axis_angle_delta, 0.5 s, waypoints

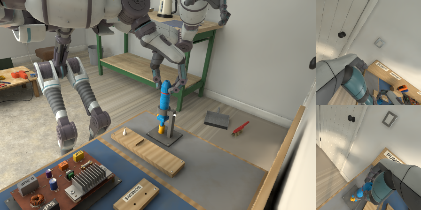R 761 50 194, 0 0 -100, 86 51 0, 24, tips 21 35 153, 34 79 154, 8 79 154. L 666 301 401, 36 -84 -40, -83 -48 27, 119, tips 21 14 152, 30 -130 154, 6 -130 154. Camera 1217 -395 488, -64 58 -50, 64 77 8

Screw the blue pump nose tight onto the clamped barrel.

right position: 0.2 0.1 0.0; rotation: -0.01 0.00 -1.00 54.6; gripper: 0.9; thumb: 0.1 1.6 -0.4; index: -0.1 -0.8 -0.2; middle: 0.0 -0.5 -0.2
left position: 0.1 -0.1 0.0
